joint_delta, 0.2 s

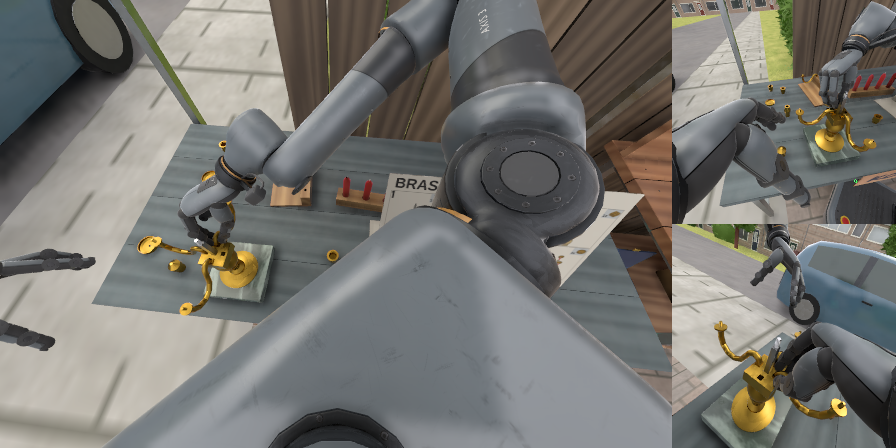R joints 88 70 -105 140 52 -15 56, 381 42 173, -21 31 -93, 51 85 17, 5, tips 16 35 123, 24 57 124, 6 56 124, -14 43 56. L joints -18 79 24 129 119 -67 1, 398 260 224, -33 -41 -85, -80 60 3, 96, tips 17 13 122, 29 -106 123, 6 -107 125, -18 -107 121. Torso joints 592. Base. Head -39 64. Camera 98 -39 586, 34 -27 -90, -63 -78 0

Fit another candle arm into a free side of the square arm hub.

R506503496501508502495502t500499500i500502500m500502500r500500500 B500500500
